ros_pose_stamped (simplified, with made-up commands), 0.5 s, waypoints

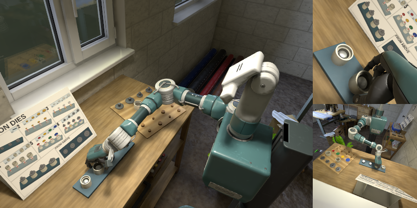R 544 136 43, 0 0 -100, 93 36 0, 37, tips 15 11 125, 15 82 126, 7 44 68, -10 41 60, -21 39 55. Base. Camera 118 525 889, 30 -70 -65, -90 -44 6
pose: {position: {x: 0.5436, y: 0.1364, z: 0.0430}, orientation: {x: -0.564, y: -0.825, z: -0.001, w: 0.003}}
gripper: {position: 0.0368}
thumb: {thumb_x: 0.0149, thumb_y: 0.0112, thumb_z: 0.1246}
index: {index_x: 0.0147, index_y: 0.0822, index_z: 0.1257}
middle: {middle_x: 0.0066, middle_y: 0.0437, middle_z: 0.0683}
ring: {ring_x: -0.0101, ring_y: 0.0412, ring_z: 0.0598}
little: {little_x: -0.0213, little_y: 0.0393, little_z: 0.0546}
base: {forward: 0.0000, left: 0.0000, turn_left: 0.000}

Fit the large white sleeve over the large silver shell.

pose: {position: {x: 0.5518, y: 0.0797, z: 0.0841}, orientation: {x: -0.568, y: -0.823, z: -0.001, w: 0.003}}
gripper: {position: 0.0424}
thumb: {thumb_x: 0.0149, thumb_y: 0.0078, thumb_z: 0.1246}
index: {index_x: 0.0147, index_y: 0.0857, index_z: 0.1257}
middle: {middle_x: 0.0066, middle_y: 0.0437, middle_z: 0.0737}
ring: {ring_x: -0.0101, ring_y: 0.0401, ring_z: 0.0656}
little: {little_x: -0.0214, little_y: 0.0391, little_z: 0.0582}
base: {forward: 0.0000, left: -0.0001, turn_left: 0.000}
